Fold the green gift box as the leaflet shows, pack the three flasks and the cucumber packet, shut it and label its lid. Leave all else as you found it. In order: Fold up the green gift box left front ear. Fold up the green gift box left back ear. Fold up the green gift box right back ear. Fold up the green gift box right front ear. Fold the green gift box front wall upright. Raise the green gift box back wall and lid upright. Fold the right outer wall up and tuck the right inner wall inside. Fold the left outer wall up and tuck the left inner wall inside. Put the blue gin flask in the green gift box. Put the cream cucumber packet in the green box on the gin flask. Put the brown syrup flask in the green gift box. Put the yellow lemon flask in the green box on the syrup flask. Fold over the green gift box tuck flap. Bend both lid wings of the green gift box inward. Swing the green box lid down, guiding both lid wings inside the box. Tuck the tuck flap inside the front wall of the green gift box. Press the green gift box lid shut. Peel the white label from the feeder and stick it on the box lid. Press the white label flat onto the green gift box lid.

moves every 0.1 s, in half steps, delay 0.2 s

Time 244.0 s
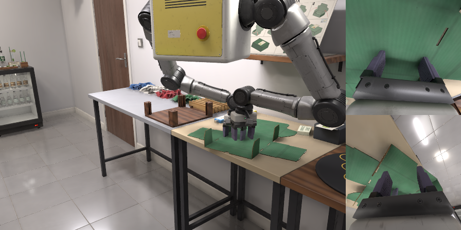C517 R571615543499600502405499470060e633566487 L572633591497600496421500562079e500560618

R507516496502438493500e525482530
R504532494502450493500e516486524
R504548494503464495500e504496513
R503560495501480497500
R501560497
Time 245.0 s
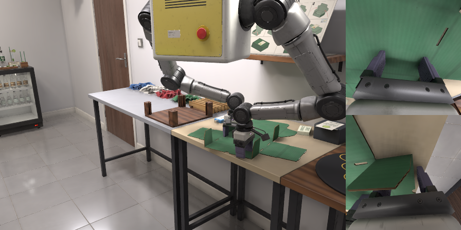C517 R574632543505600505438507422060e635564494 L572633591497600496421500562079e500560618

R510502511
hold
hold
R508494512
R507486515
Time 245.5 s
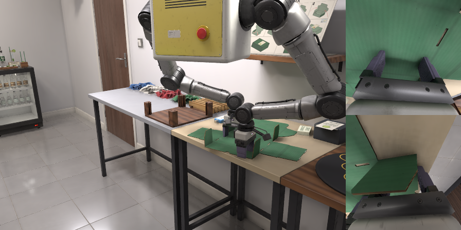C517 R575633545503600503439504421062e636564495 L572633591498600497421500562080e500560618

R508470516
R511458520
R515454527508502497500
R513462527509502495500
R490498491505500496500
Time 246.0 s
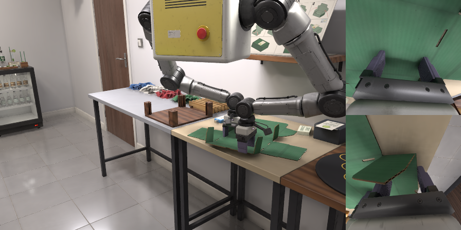C517 R576626546504600504439505421060e637562495 L572633591498600497421500561080e499560618

R470534461503500497500 L488522489
R475546464503502497500
R488538483506500498500
R498522494504500499500
R499508498505500496500
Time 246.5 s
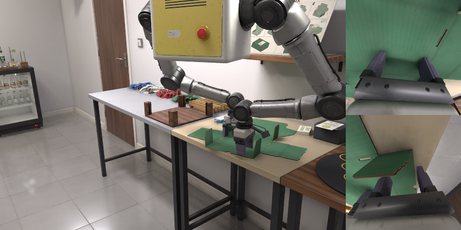C517 R574630544507599509439512422060e635564494 L572633591498600497421500561080e499561618

R503498503513500489500e499500503
R507490508520500485500
R510478509525500481500
R510466509525502479500
R510460509520500483500
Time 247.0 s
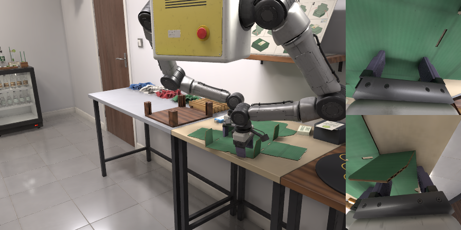C517 R575630546516597521441526424060e634565493 L572633591498600497421500561080e499560618

R510458511515500489460
R513468515500500500460
R511482513485500511460
R510494511477500518500
R507500508472500522500
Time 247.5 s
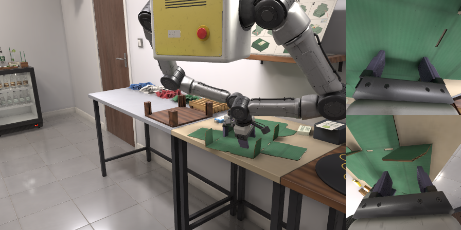C517 R579620550524592530443539427060e635564492 L572633591498600497421500561080e499561618

R504502505472500522460
R503504503473500522460
R502506499477500518466
R502506499482500515500e510490518
R497504497490500508500
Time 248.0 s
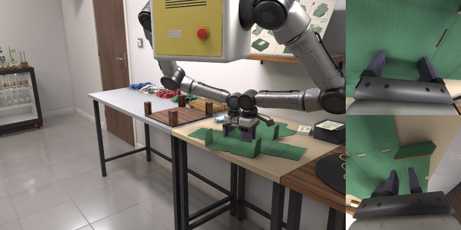C517 R581620553505600507439508421021e640560497 L572633591498600497421500561080e499561618

hold
R496504495
R499506496
R498508494
R498508494
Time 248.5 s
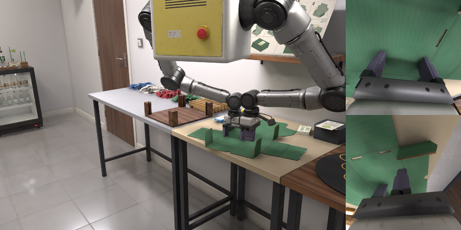C517 R581622553500600500438500421000e641559499 L572633591498600497421500561080e499561618

R496506495
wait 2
R499502496
R498502494498500501540
R495502491500500500540
R492502488502500499540
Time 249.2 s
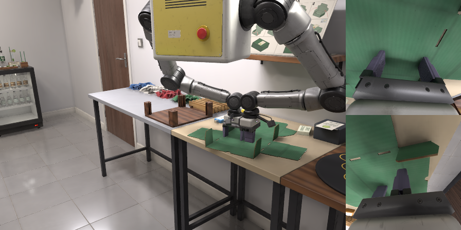C517 R581623553500600500438500421000e640559499 L572633591498600497421500561080e499561618

R487504481502500499540
R483506474501498497540
R481508468503498497540 L488524489
R479508469503498497532 L487528487
R482508470503498497500 L487530487
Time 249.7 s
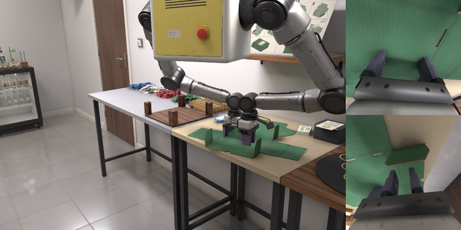C517 R578624550502600502439502421033e639560498 L572633591498600497421500561080e499561618

R482508472 L487532485
R486506477502500499500
R490506484502500499500
R496520489
R500534494
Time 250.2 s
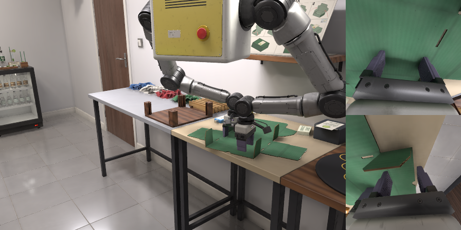C517 R574625544504600505440506420060e637562494 L572633591498600497421500561080e499561617

R499534498
R502528499
R509516508 L484532484
R514506516 L484532482
R513502515
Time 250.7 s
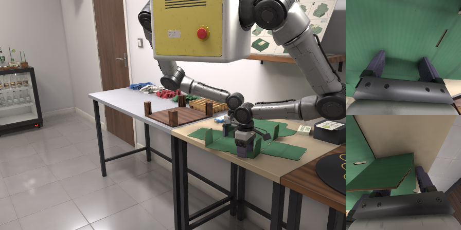C517 R575633545503600505440506420060e635564494 L572633591498600498421500561080e499561618

R510502511
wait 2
R510496511
R510490511
R511482513
R509476514
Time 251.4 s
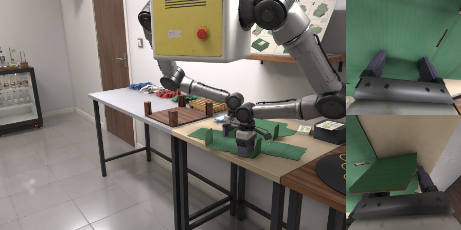C517 R576633545502600503440504420063e636563494 L572633591499600498421500561080e499561618

R512470517
R513466521
R516464524507502496500
R518466528509502495500e515486514
R514480523509502495507
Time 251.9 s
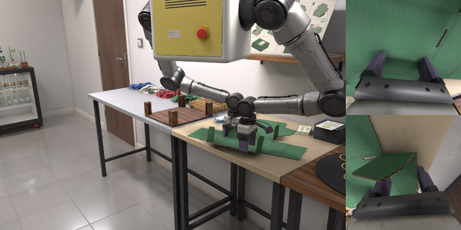C517 R577626547503600503441504419063e638562495 L572633591499600498421500561080e499561618

R510494518
hold
hold
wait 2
R495524491507502496500
R483546474509500495500
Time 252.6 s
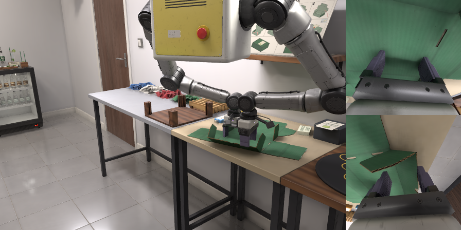C517 R579622549504600504441506419063e640560497 L572633591499600498421500561080e499561618

R486550477509500495500
R494540487505500496500
R497524492503500497500
R501510496505500496500
R503498501514500491500
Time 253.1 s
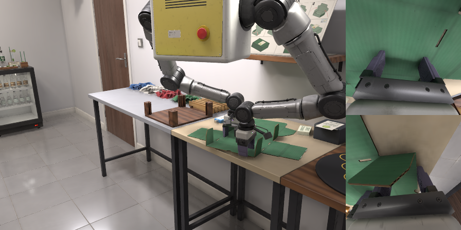C517 R576631545507599510442512420060e636563493 L572633591498600498421500561080e499561617

R504490505522500484500
R507478508525500481500
R510466511525500481500
R514458516524500484500
R518458521517502488460e511492509
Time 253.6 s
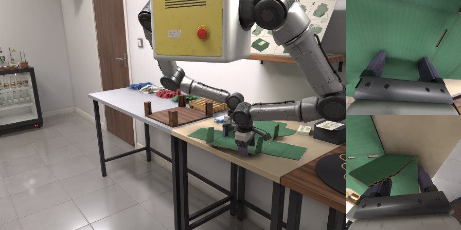C517 R577628546518595525444531423062e635564491 L572633591499600498421500561080e499561617

R518468523501502497460
R515480520486500509460
R513492515478500516500
R510500511473500520460
R510504509473500520460
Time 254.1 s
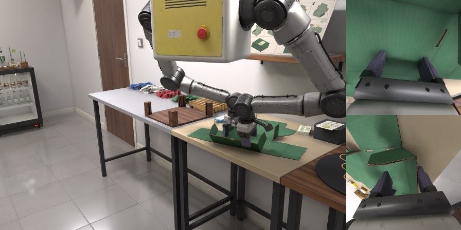C517 R581620552518595524444530423051e639561494 L572633591498600498421500561080e499561617

R507504508473500520460
R503504503477500518500
R502506499482500515500
R499506498488500508500
R501504497
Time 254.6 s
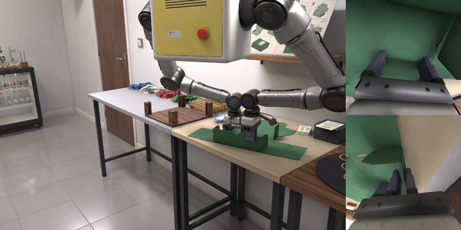C517 R583621554502600503441504419010e641559498 L572633591498600498421500561080e499561617

R501506497
R501508497
R501512497
R501514496
R501516496
hold
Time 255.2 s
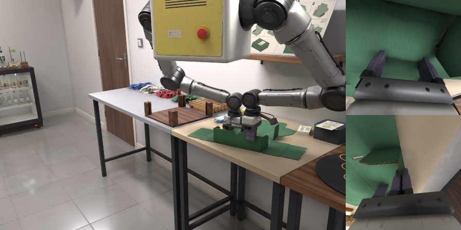C517 R583621554499600499441499419003e641558499 L572633591498600498421500561080e499561617

hold
L487508487495500504503e501498504
L491482492497500503500
L500442506500498500500
L515408525503500497500
R502516499 L513412533503518497500
L505432534501538497500e505452545
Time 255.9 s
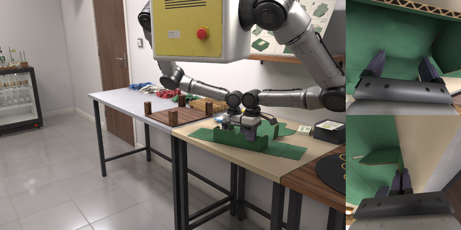C517 R583621554500600500441500419003e642558499 L572624591499600499420500560083e498557622

L501446535502552499500
L501456540500562500500
L501470540500566500500
L499480540500566500500
L500490538500566500500
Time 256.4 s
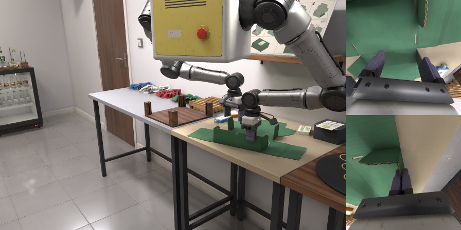C517 R583621554500600500441500419003e641558499 L573609600500600500447500585083e499547631

L502498537500566500500
L502504537501566502500e507466521
L499508536501564502500
L501512535500564500500
L501516534500564500500
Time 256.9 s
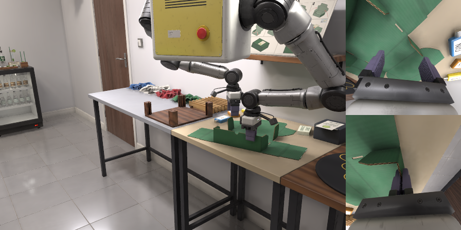C517 R583621554500600500441500419003e641558499 L573606610500600500507500600083e500537638

L499526530500554500500
L500538525500540500500
L501554515500522500500
L500564506500508500500
L498558501
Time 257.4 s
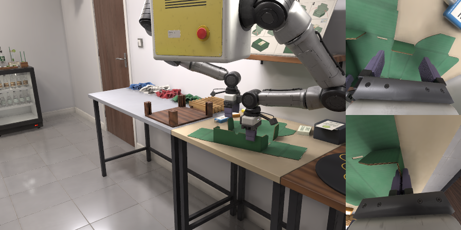C517 R583621554500600500441500419003e641558499 L574613618500600500556500583083e502534640

L497540499
L500520500
hold
hold
hold
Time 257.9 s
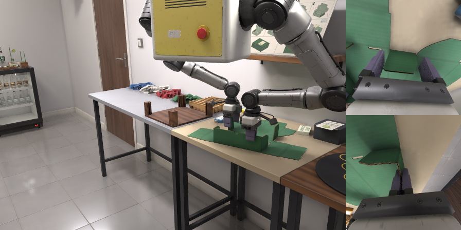C517 R583621554500600500441500419003e641558499 L574625619500600500559500581083e504540636

hold
hold
L499500503
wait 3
L492502490e499496503
L485502482
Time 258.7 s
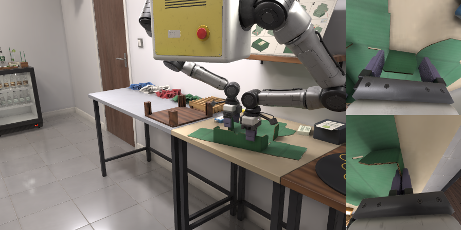C517 R583621554500600500441500419003e641558499 L574625619500600500559500581083e504540636

L485494482
L486486484
L485478482500500500500
L481474475
L475472468
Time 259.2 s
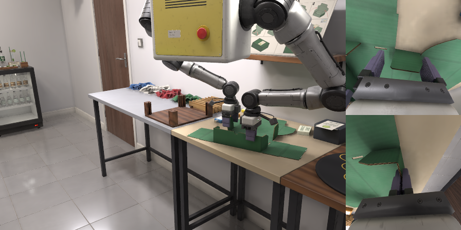C517 R583621554499600500442500419003e641558499 L571623616501600500559499581084e502539637

L473472463
L467478458
L465488453
L461500448
L461510448495500504460
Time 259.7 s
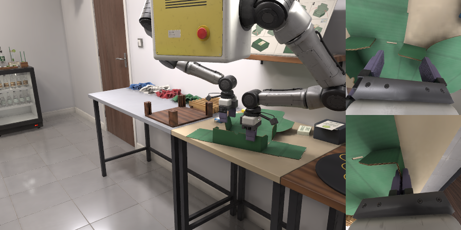C517 R583621554499600500444499417003e642558499 L566614609502600502559497581085e497537639

L463518453493500504460
L468526460491500505460
L472532467491500503460
L477536474487500500500e485514494
L482536483487500498500
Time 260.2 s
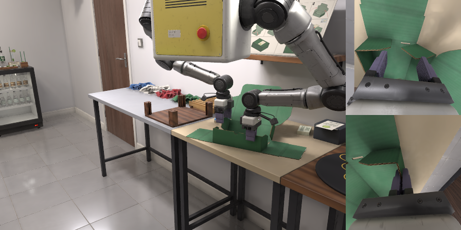C517 R583621554499600500444499417003e642558499 L560612599503600503559496581066e493538638

L487532492489500497500
L491528497489500497500
L495526504491498499500
L497522505
hold
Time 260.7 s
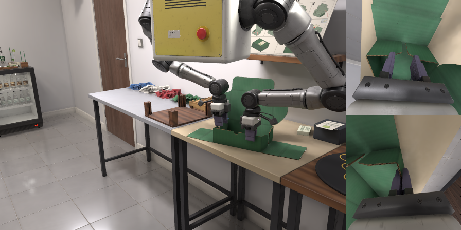C517 R582621554499600500442500418003e642558499 L557616595507600497559498580039e490540638

L497520505498500501500
hold
R501514497499504498540 L497520505498500501493
R503510497499502498540 L496520501
R503506497499500498540 L496520499
R501504496499500498540 L496522499
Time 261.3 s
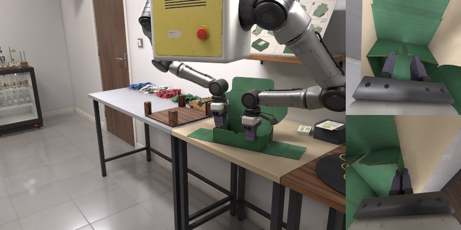C517 R583621554499600500442500418003e642558499 L557616595507600496559499581037e489540638

R499498498500500500540 L498524501
R500478500500500500540 L499526503
R504456499500502500533 L499528503
R513438496500510500500
R525434492500520500500e527474491
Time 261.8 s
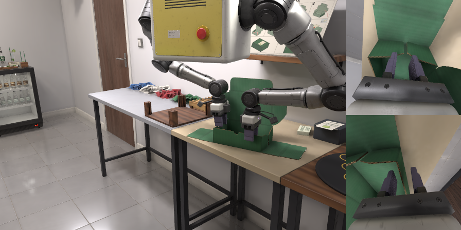C517 R583618554500600500443500418040e642558499 L556617595506600494559501581031e489541637

R540452487499538498500
R551476481499554498500
R558490476500562500500
R562494477500562500500
R563498481500562500500
